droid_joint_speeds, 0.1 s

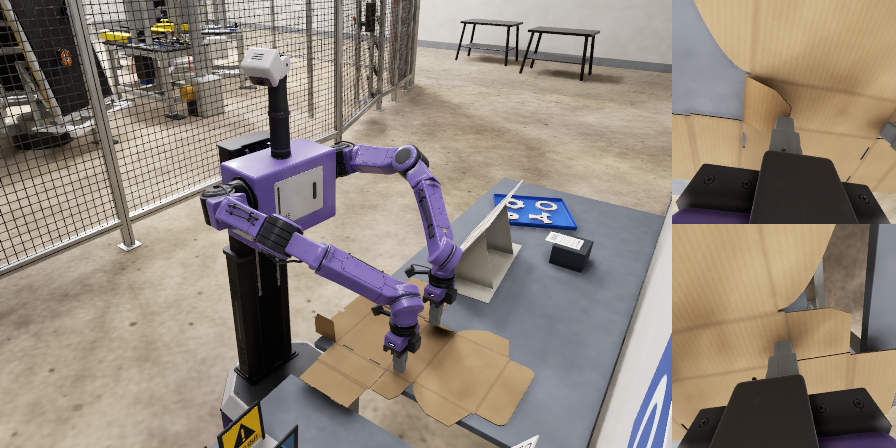R joints 100 10 47 58 -36 -74 51, 619 -120 809, 0 0 -100, 9 -100 0, 0. L joints 107 5 43 63 -27 -70 62, 604 62 843, 1 -6 -100, 9 -99 6, 0. Torso joints 714. Base. Camera 1141 -919 1733, -60 64 -47, 73 68 0

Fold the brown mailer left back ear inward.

[-0.03, 0.35, -0.02, -0.05, -0.04, -0.02, -0.36, 1.00, -0.02, 0.06, -0.03, 0.06, -0.05, 0.08, -0.04, 1.00, 0.000, 0.000, 0.000, 0.00]
